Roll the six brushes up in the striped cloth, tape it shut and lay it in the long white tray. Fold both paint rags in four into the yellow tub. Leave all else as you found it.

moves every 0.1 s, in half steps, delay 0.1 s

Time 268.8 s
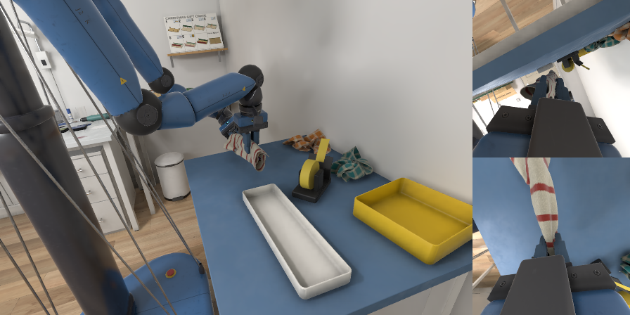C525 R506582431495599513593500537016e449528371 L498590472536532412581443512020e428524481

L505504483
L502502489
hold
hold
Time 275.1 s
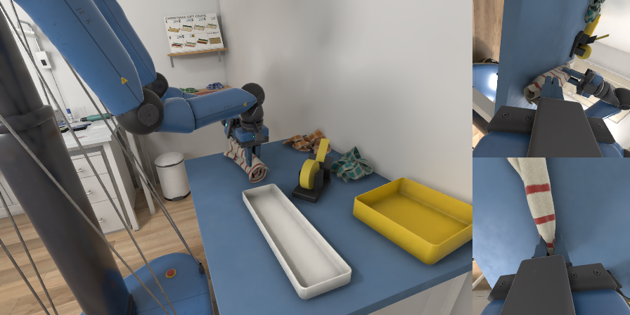C525 R506594431495599513593500537016e449528371 L499590469535542416529410466002e423527475

hold
R500500500
hold
R500500500500500500510
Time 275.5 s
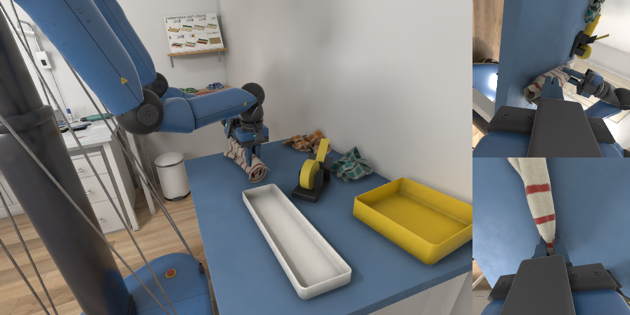C525 R506594431495599513593500537016e449528371 L499590469535542416529410466002e423527475

hold
hold
hold
R500502500500500500514
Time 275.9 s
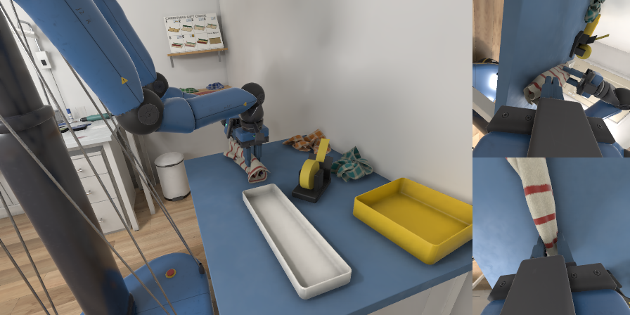C525 R507594431495599513593500537026e449528371 L499590469535542416529410466002e423527475

R498506498
R496506499500500500514
R498500498
R500494498500500500506
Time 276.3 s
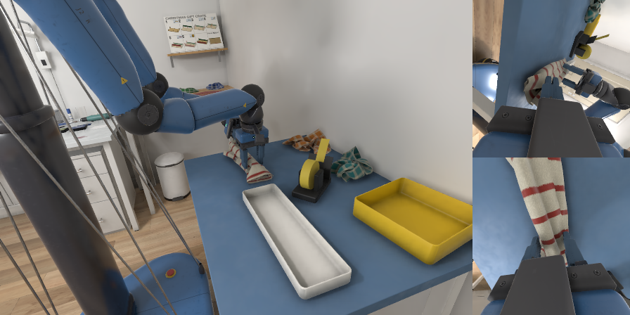C525 R506595431495599513593500537053e449528371 L499590469535542416529410466002e423527475

R500488500
R500486500
hold
hold
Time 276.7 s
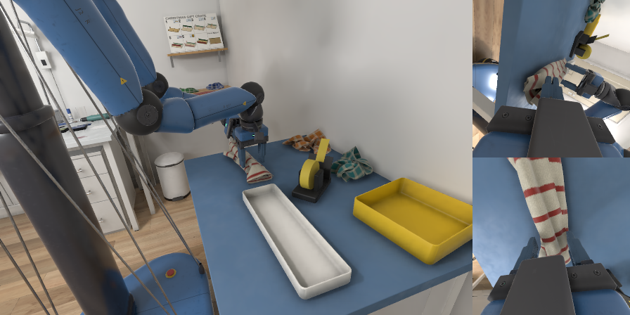C525 R506593431495599513593500537059e449528371 L499590469535542416529410466002e423527475

R498486500 L498494498503504495500
R500472500 L498490498506506491500
R500470500 L498488498508506488500
R500472498 L496484499508506488500
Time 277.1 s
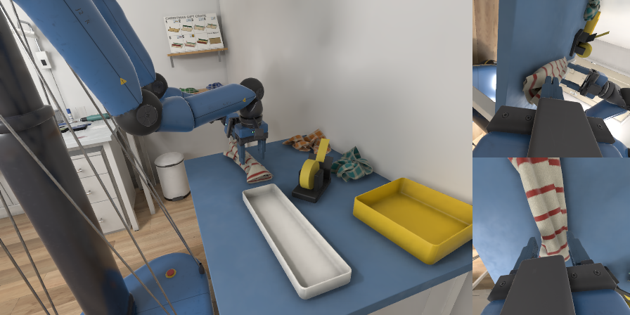C525 R506589431495599513593500537059e449528371 L499589469534543416525410464002e423528474

R500470498 L491482498508508488500
R502470498 L489480496507508486500
R505472493 L485474497507508486500
R506472489 L480472494507508486500
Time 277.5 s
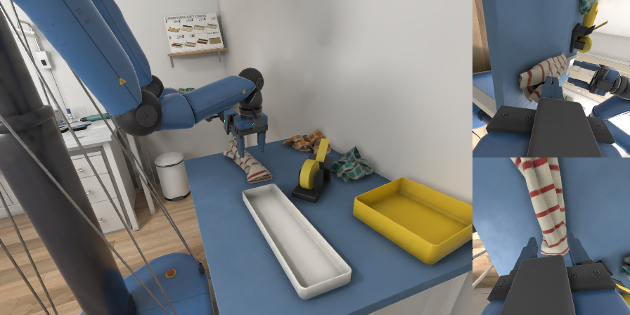C525 R506583430495599513593500537059e449528370 L497585469534545417514411457002e419529471

R507474486 L476472493507510484500
R507476484500500500495 L472476491507510484500
R505478487 L470484492507508486500
R504484489498500500486 L472492491507508486500
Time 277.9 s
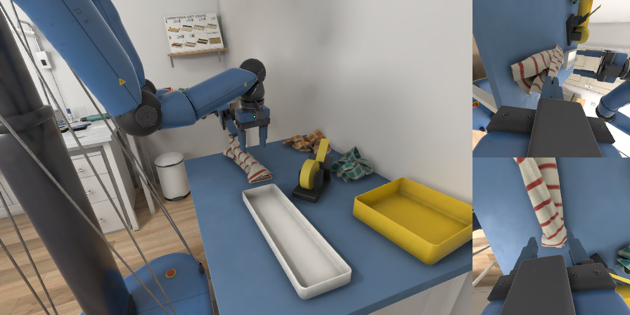C525 R508577427495599513593500537059e449528370 L492579467533547418501413451002e413531467

R504486491 L469498490506508489500
R503486493500500500479 L467500488506506491500
R503488493 L467500488507506493500
R503492493500500500493 L467500488507506493500
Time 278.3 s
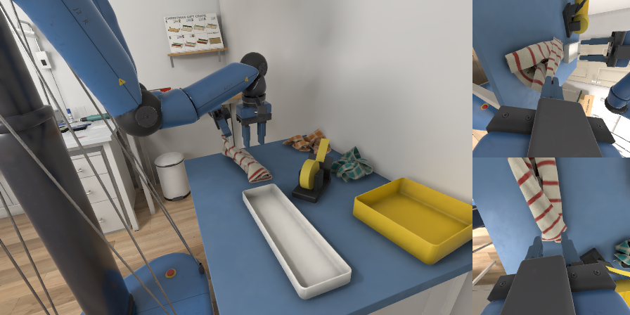C525 R509574425495599513593500537036e450528369 L485578465533548419491416446002e407532462

R501494496 L467500488504506491500
R500494498 L471500490504506491500
R500496498 L474504491505504493500
L474508491503504493500
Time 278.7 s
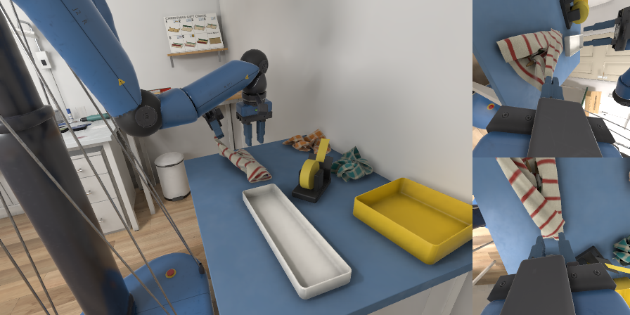C525 R509572424495599513593500537029e450528369 L478578463533549420483419443002e401533457

R500498500 L476514491503506493500
L478518490503506493500
R502498500 L478520492503504493500
L480520492503504493500
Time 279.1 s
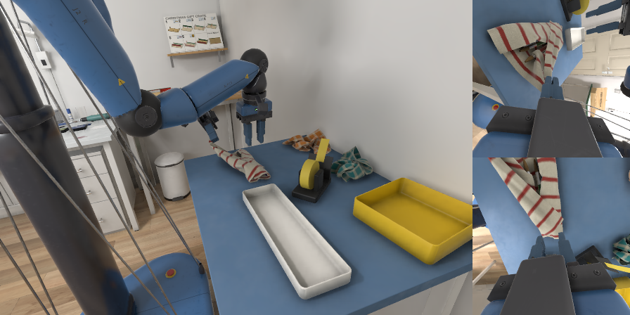C525 R509572424495599513593500537029e450528369 L473581461532550419477422442002e398533454

R500498500 L489514494503502495500
hold
hold
hold
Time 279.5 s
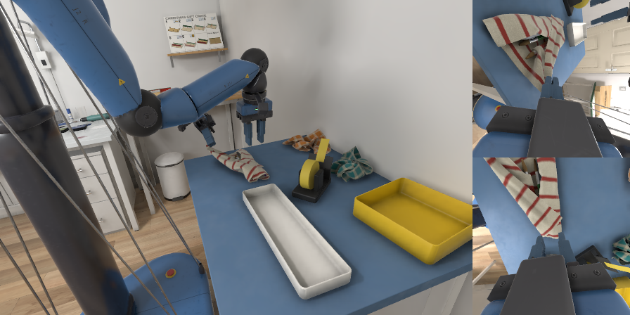C525 R509572424495599513593500537029e450528369 L470584459533550420473424441002e396533452

hold
R486504513500496500500 L497500496
R475508528498494498497 L494504493500502498500
R472510532498494498500 L492506491
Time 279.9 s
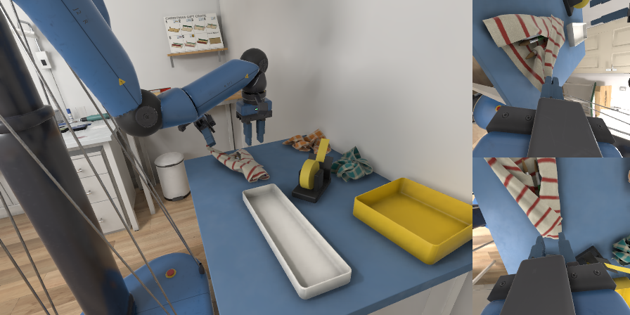C525 R508572425495599513593500538029e449528369 L470584459533550420473424441002e396533452

R474510532498494500500 L492504489502502498500
R475510529498494500500 L494504489
R477510527498494498497 L496504491502502498500
R479512527498494498500 L496504491
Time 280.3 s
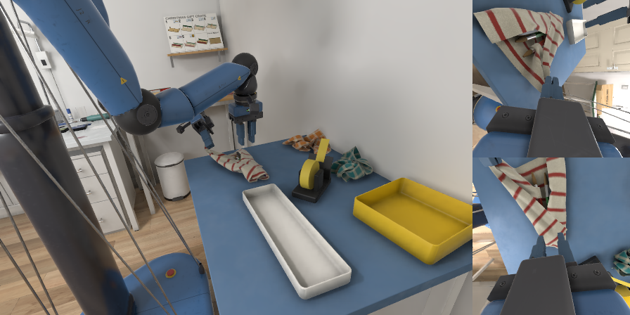C525 R502574432495599510591501542026e448528372 L468586457533550420471424441002e395533451

R481512526498496498500 L494504491500500498500
R481512526 L494504491500500498500
R480514524498498498500 L494504491502502498500
R482514522 L496504491
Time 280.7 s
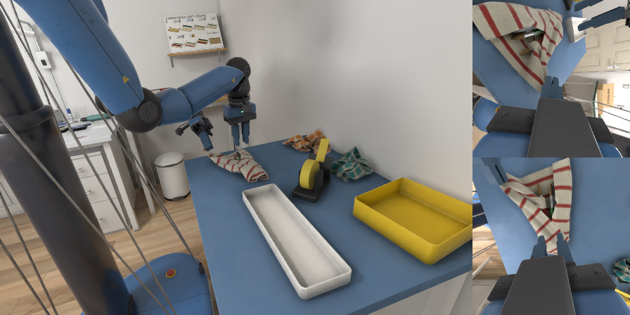C525 R498577438496600508589500545023e447527374 L467587455533550420470425441002e393533450

R482514522498500498500 L496506493
R484516522 L494506493500500498500
R484516522498500498500 L494504493
R486516521 L496504493502502498500
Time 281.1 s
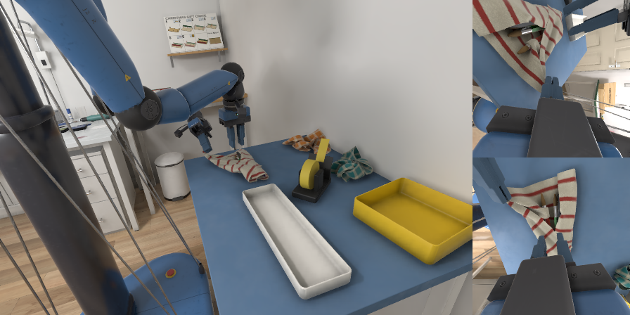C525 R494581443497600506589500545023e446527377 L466588453533550420469426441002e392532449

R488516519498500498500 L496504493
R492510510
L500500498
hold
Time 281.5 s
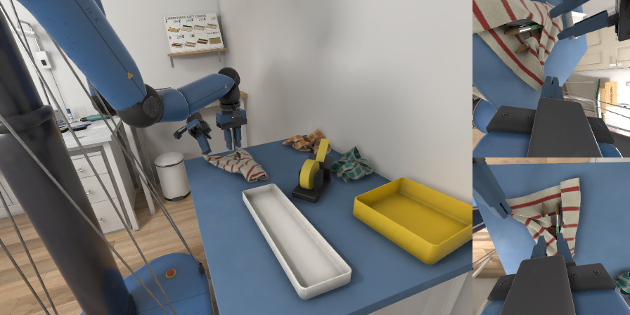C525 R491584447498600504589500545023e446526379 L466589452533550420467426441002e391532448

hold
R498506502498500500493 L500496500
R495512507498500498487 L500494500
R494514509498500498500 L498494500
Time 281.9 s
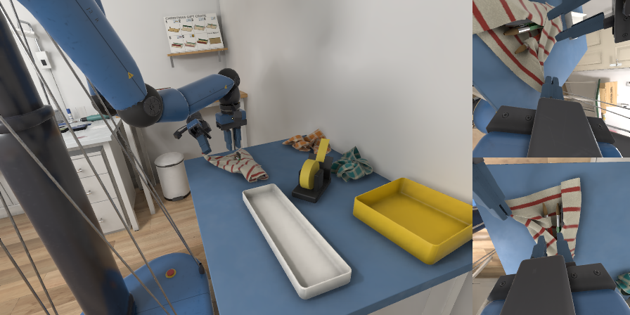C525 R491585447498600503589500545022e446526380 L466588452533550420467426441002e391532448

R493514507498500498492 L498492502
R493516507498500498500 L500492502
R493516507498500498495 L500492500
R493514507496500499500 L500492500
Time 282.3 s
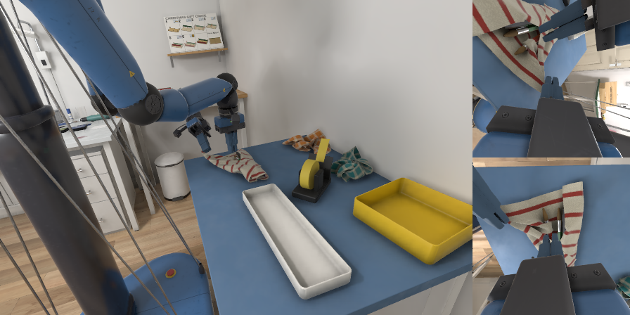C525 R490589449499600502589500545000e446525381 L466587452533550420467426441002e391532448

R493514506 L498494500
R495508505
L500498500
R500498500
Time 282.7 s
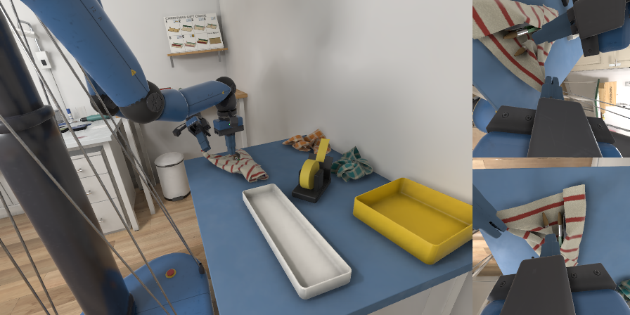C525 R488591450500600500589500545000e446525383 L466586452533550420467426441002e391532447

hold
hold
R500510500
R500520500
R500520500
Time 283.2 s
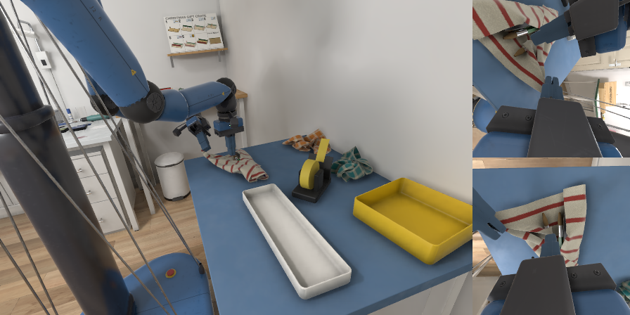C525 R488593450499600500589501545000e446525383 L466586452533550420467426441002e391532448

R500514500
R500510498
R501506496
R506502489
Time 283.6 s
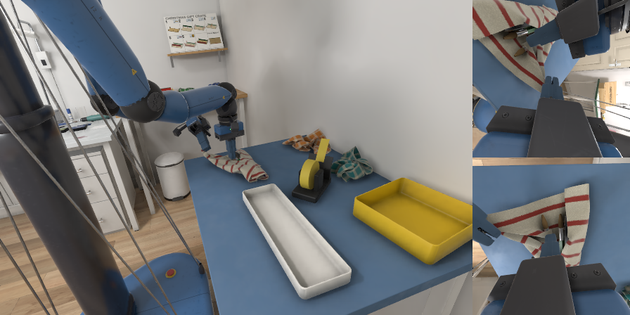C525 R488596450500600500589500545000e447524383 L466586452533550420467426441002e391532448

R509500484
R509500482
R508502480
R510500480
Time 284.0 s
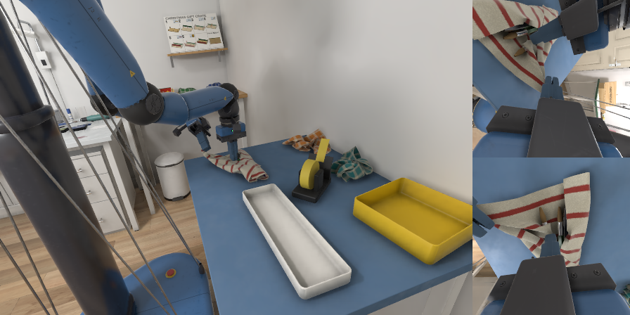C525 R490596447500600500589500545000e447525381 L466586452533550420467426441002e391532448

R511500482
R511500482
R509500482
R507498484
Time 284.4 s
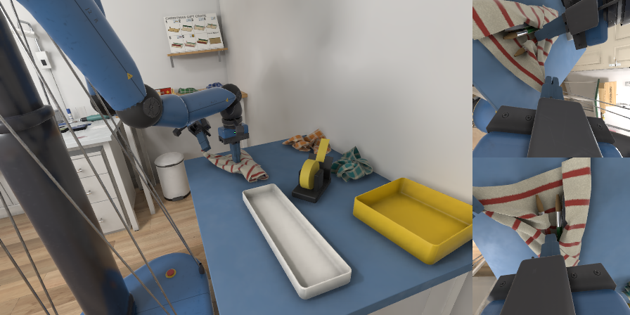C525 R493596442500600500589500545000e446526379 L466586452533550420467426441002e391532448

R506500489500500498510
R503500493500500498506
hold
hold
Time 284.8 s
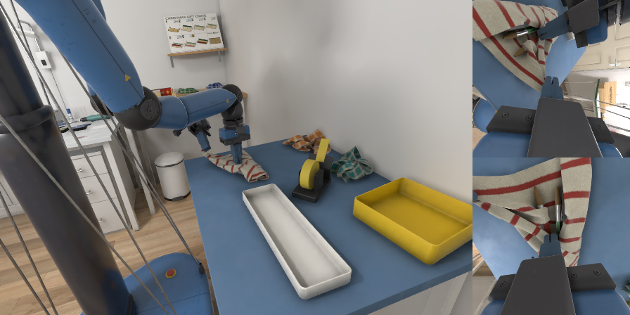C525 R494596440500600500589500545008e446527377 L466586452533550420467426441002e391532448

hold
hold
R500500500500500500506
hold
R498498502
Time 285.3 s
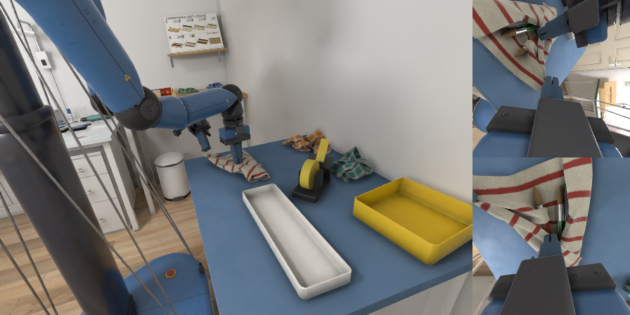C525 R494596440500600500589500545002e446527377 L466586452533550420467426441002e391532448

hold
R500500500500500500504
R500500502
R499500504500500500503
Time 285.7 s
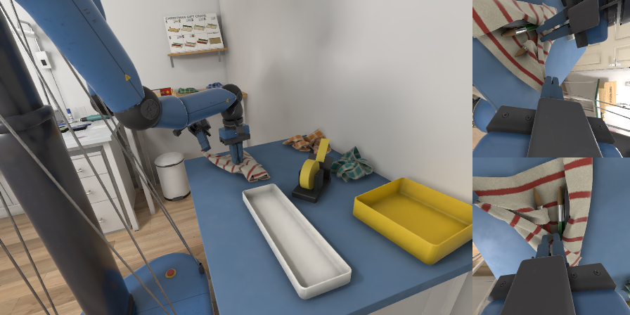C525 R494596441500600500589500545010e446527377 L466586452533550420467426441002e391532448

R495498507
R494498509500500500504
R492500512
R493500514
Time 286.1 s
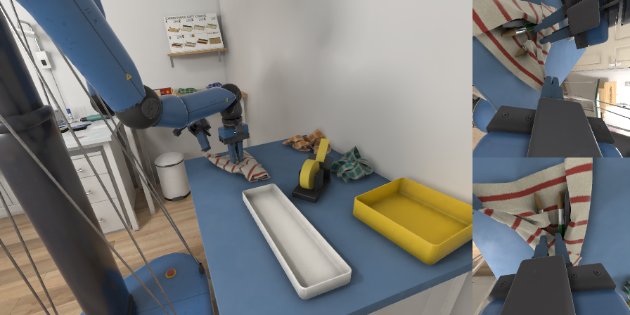C525 R493596443500600500589500545017e446526378 L466586452533550420467426441002e391532448

R496500509
R498500502
hold
hold
R498490500503500504500
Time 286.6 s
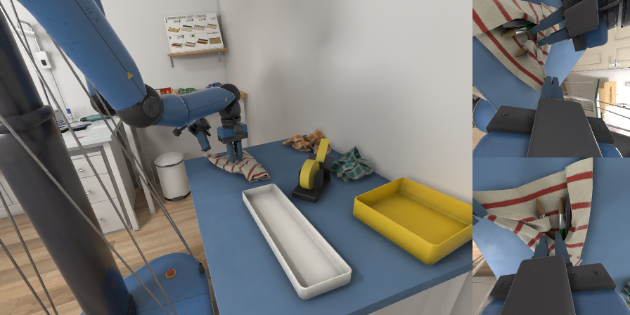C525 R492596444500600500589500545017e446526379 L466586452533550420467426441002e391532448

R496484503505500505500
R497484505507500503500
R495488507507500503500
R494490509507500503500
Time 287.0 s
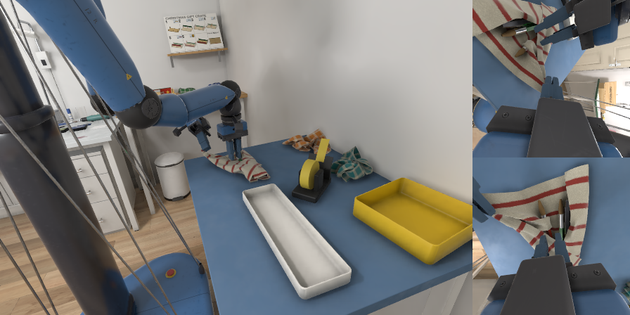C525 R491593445498600504589500545017e446526378 L466586452533550420467426441002e391532448

R492490512507500503500
R489490517507500503500
R488492519507500503500
R488494521505500503500
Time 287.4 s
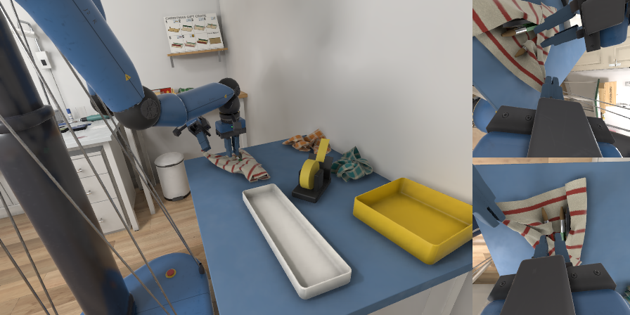C525 R489591448496600509589500545017e445527378 L466586452533550420467426441002e391532448

R488496523505500503500
R491498514
R496500503502500502500
hold
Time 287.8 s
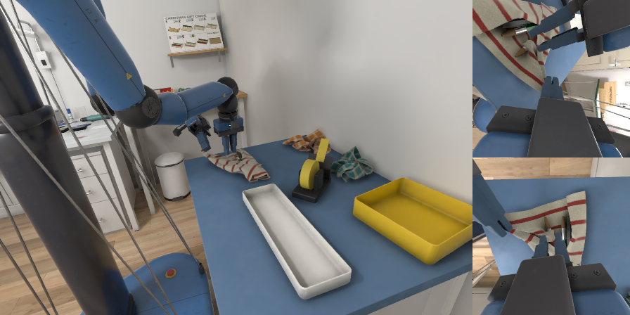C525 R487590452494599512589500545017e445526379 L466586452533550420467426441002e391532448

hold
L502496508
L503492514498500500500
L505490515496498501500
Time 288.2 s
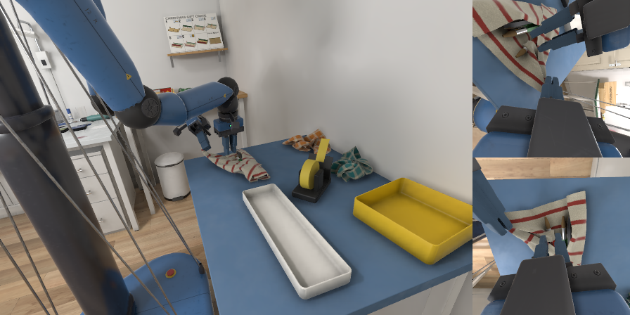C525 R487590451494599512589500545017e445526379 L466585453533550420467426441002e391532448

L505490515
L503490516498500500500
L503492514498500500500
L505492513498500500500
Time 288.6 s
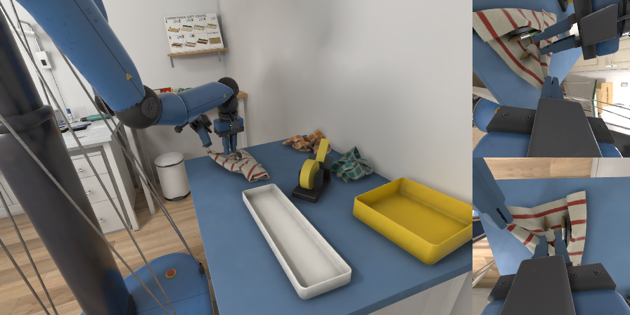C525 R487590451494599512589500545017e445526379 L467583457533548419468425442002e393533450

L505492513498500500500
L502494510498500500500
hold
hold
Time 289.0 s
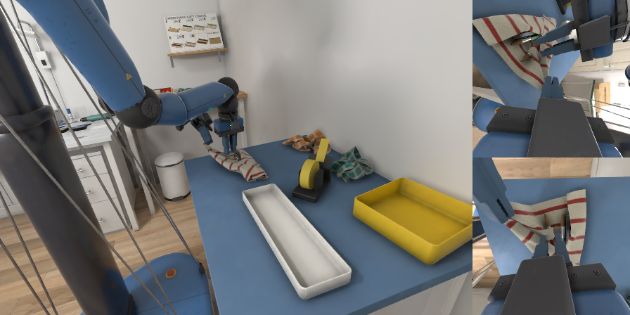C525 R487590452494599512589500545017e445526379 L468582459533547418469424444002e395533451

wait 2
R505500493493498497500
R507500484489496494496
R509500482486496493500
R507502484486496491493
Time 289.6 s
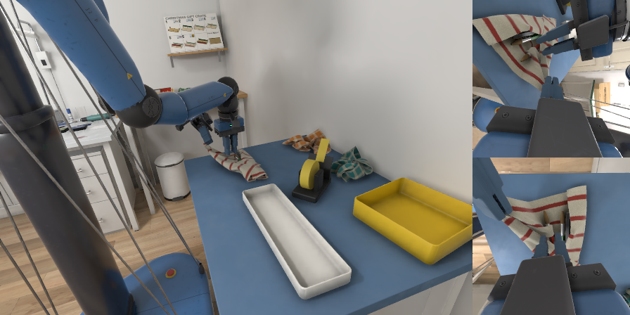C525 R488591450495600508588500547017e446526379 L468582459533547418469424443002e395533451

R505502487486496493500
R506502489486496493500
R504502491486494493500
R503504493486494493500
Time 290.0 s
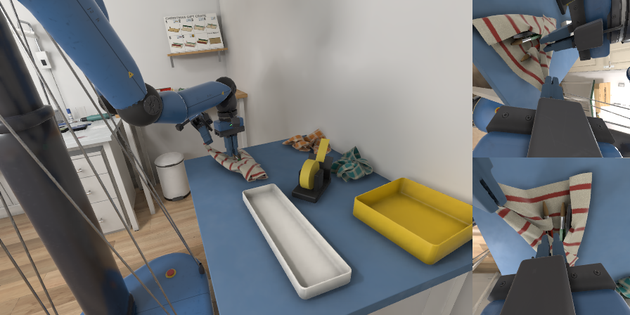C525 R489591447502600497587500549010e446526381 L468582459533547418469424443002e395533451

R501508496486498493500
R502510498486500491500
R500512500486500491503
R498512500486500493503
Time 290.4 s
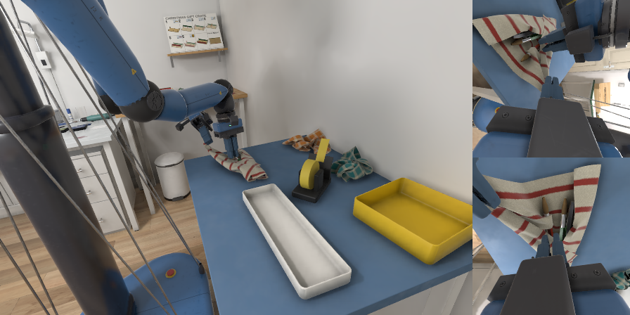C525 R490593446508599486586500551010e446524385 L468582459533547418469424443002e395533451

R498508500493500495503
R500502502498500498496
hold
hold
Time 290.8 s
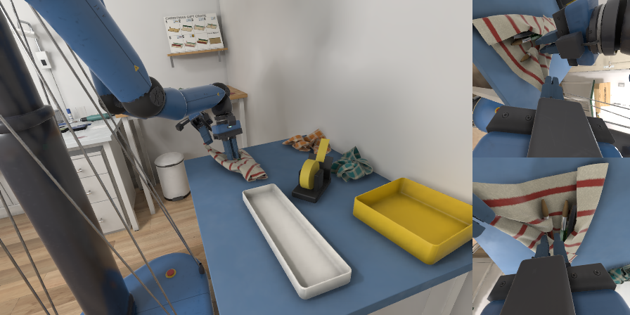C525 R490595446512597480586500551013e446523388 L468582459533547418469424444002e395533451

hold
hold
hold
R500504498
R500506498
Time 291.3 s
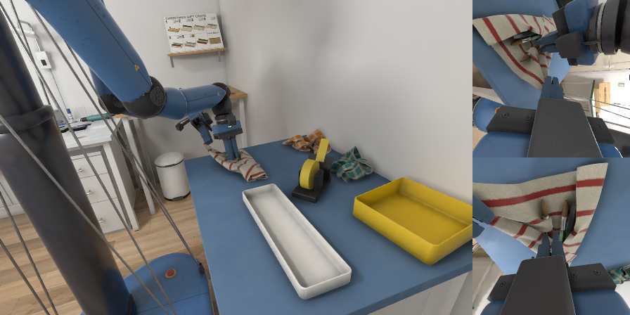C525 R490595446512597480586500551008e446522388 L468582459533547418469424443002e395533451

R500506500
R500506502
R500506500
R500506500
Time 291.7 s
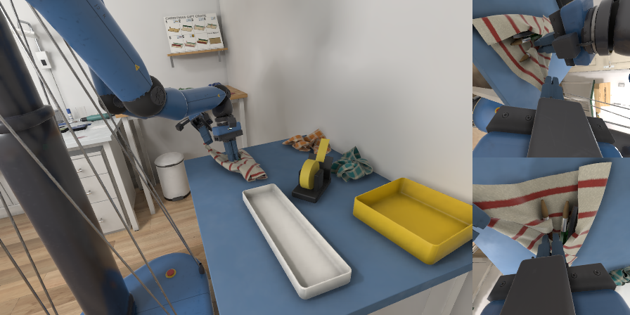C525 R490596446512597480586500551008e446522389 L468582459533547418469424443002e395533451

R500506500
R500506500500500500497
R500506500
R500498500
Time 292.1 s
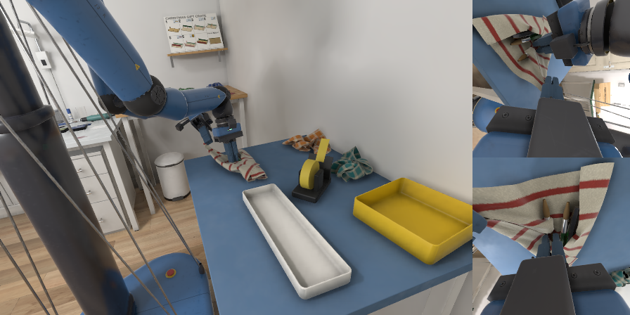C525 R490597446511597480586500551008e446522389 L468582459533547418469424443002e395533451

R500502498500500500506
hold
hold
hold
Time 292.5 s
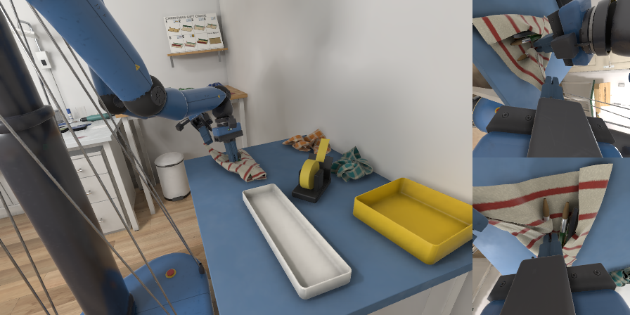C525 R490597446512597480586500551008e446522389 L468582459533547418469424443002e395533451

R500502498500500500497
hold
hold
hold
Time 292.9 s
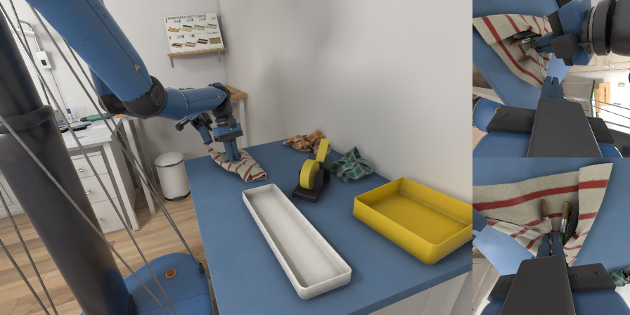C525 R490597446512597481586500551008e446522389 L468582459533547418469424443002e395533451

R498502498500500500506
hold
R500502500
hold
